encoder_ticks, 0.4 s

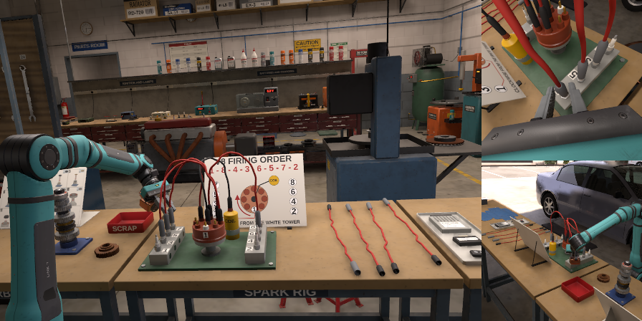R joints -8 6 106 -39 92 -56, 638 -61 117, -23 -67 -70, -95 32 0, 27. Base. Camera -482 -851 598, 90 38 -22, 37 -92 -7
1956,2114,3251,1599,3096,1409,27,0,0,2048

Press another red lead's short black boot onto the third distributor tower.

1931,2125,3191,1619,3146,1401,27,0,0,2048
